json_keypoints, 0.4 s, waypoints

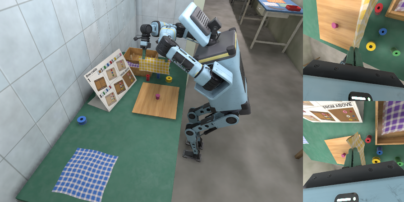R 593 23 222, -7 38 -92, 14 -91 -39, 2. L 416 -5 221, -6 37 -93, 15 -91 -38, 2. Base. Camera 124 1168 912, 24 -69 -68, -94 -35 3
{"right": {"points": [601.5, -22.9, 332.3, 591.7, 32.9, 226.0, 594.7, 12.9, 217.5]}, "left": {"points": [423.0, -49.4, 331.7, 417.8, -14.6, 216.4, 414.4, 5.5, 224.8]}, "base": [0.0, 0.0, 0.000]}

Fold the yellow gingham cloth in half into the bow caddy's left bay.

{"right": {"points": [601.6, -21.6, 332.4, 592.0, 33.2, 225.6, 594.7, 14.9, 217.9]}, "left": {"points": [423.3, -48.4, 331.6, 417.9, -12.8, 216.7, 414.8, 5.5, 224.3]}, "base": [-1.2, -38.3, -0.035]}
